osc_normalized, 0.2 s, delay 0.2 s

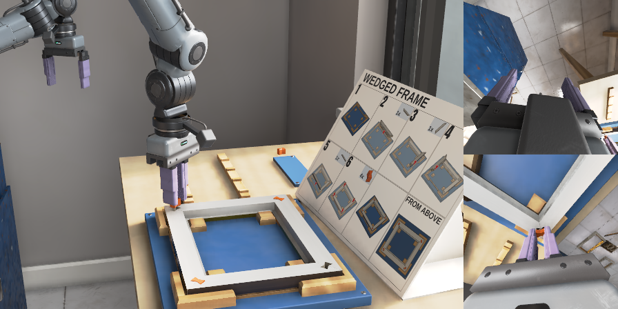R 46 -532 853, 0 0 -100, -98 22 0, 17. L 462 -28 940, 0 0 -100, 0 -100 0, 94. Base. Camera -916 -1002 1317, 88 33 -34, 34 -94 -1

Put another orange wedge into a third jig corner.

[0.004, -0.004, -0.037, 0.000, 0.000, 0.000, 1.00, 0.000, 0.000, 0.000, 0.000, 0.000, 0.000, -1.00, 0.000, 0.000, 0.000]
